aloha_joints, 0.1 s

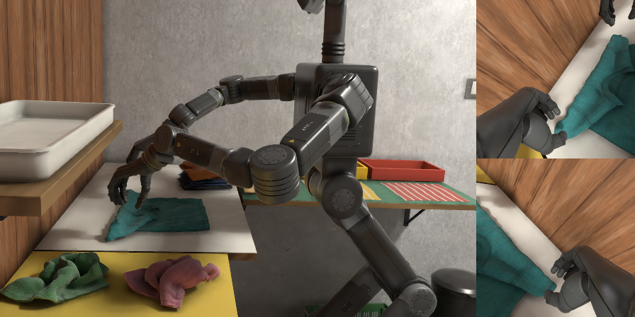R joints 83 50 -101 103 40 -45 62, 548 -185 895, 14 4 -99, 96 26 14, 31, tips 15 24 124, 21 70 125, 4 70 125, -13 70 122, -28 72 110. L joints 54 44 -60 100 49 -54 22, 544 151 896, 12 -7 -99, -86 49 -14, 30, tips 15 -24 124, 21 -69 125, 4 -69 125, -12 -70 121, -28 -71 109. Torso joints 314. Base. Camera 391 1409 1283, -9 -97 -20, -100 8 5
[0.940, 0.770, -1.043, 1.748, 0.853, -0.934, 0.385, 0.31, 0.015, -0.024, 0.124, 0.021, -0.069, 0.125, 0.004, -0.069, 0.125, -0.012, -0.070, 0.121, -0.028, -0.071, 0.109, 1.448, 0.868, -1.754, 1.798, 0.699, -0.784, 1.079, 0.32, 0.015, 0.024, 0.124, 0.021, 0.070, 0.125, 0.004, 0.070, 0.125, -0.013, 0.070, 0.122, -0.028, 0.072, 0.110, 0.314, 0.000, 0.000, 0.000]

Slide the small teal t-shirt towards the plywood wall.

[0.888, 0.786, -1.029, 1.859, 0.753, -0.943, 0.493, 0.31, 0.015, -0.024, 0.124, 0.021, -0.070, 0.125, 0.004, -0.069, 0.125, -0.012, -0.070, 0.121, -0.028, -0.072, 0.109, 1.420, 0.897, -1.739, 1.894, 0.617, -0.784, 1.108, 0.32, 0.015, 0.024, 0.124, 0.021, 0.070, 0.125, 0.004, 0.071, 0.125, -0.013, 0.069, 0.122, -0.028, 0.072, 0.110, 0.314, 0.000, 0.000, 0.001]
